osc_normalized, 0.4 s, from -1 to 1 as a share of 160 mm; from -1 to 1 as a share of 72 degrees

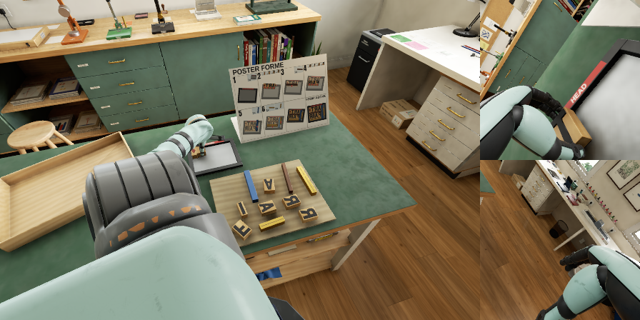R 413 -224 1061, 0 0 -100, 100 0 0, 81, tips 13 -10 103, 18 89 104, 3 90 105. L 211 746 828, -11 3 -99, -23 -97 0, 46, tips 13 -8 105, 18 -67 105, 3 -67 105. Base. Head 61 46. Camera 49 71 1475, 31 61 -73, 88 -48 -3

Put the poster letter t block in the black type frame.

[0.000, 0.000, 0.000, 0.000, 0.000, 0.000, -1.00, 0.000, 0.000, 0.000, 0.000, 0.000, 0.000, 0.000, 0.000, 0.000, -0.001, 0.001, -0.005, 0.000, 0.000, 0.000, -0.30, -0.002, 0.044, 0.001, 0.002, -0.031, 0.000, 0.000, -0.031, 0.002, 0.000, 0.000, 0.000, 0.000, 0.000]
